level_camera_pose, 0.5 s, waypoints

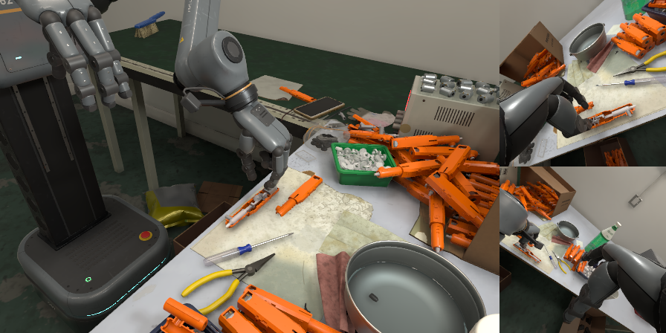R -201 156 403, 0 100 0, 82 0 -58, 96, tips 17 -13 122, 29 106 123, 6 107 125, -18 107 121. L 29 374 500, -4 100 4, -89 -5 45, 10, tips 17 -28 123, 25 -65 125, 6 -44 75, -13 -40 67. Camera 1192, 1 57 82, 100 -2 0
R450539351500600500582500442096t500500500i500500500m500500500r500500500 L507594375496600504411495545010t500500500i500500500m500500500r500500500

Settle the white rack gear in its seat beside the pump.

L507595375496600504409495541010
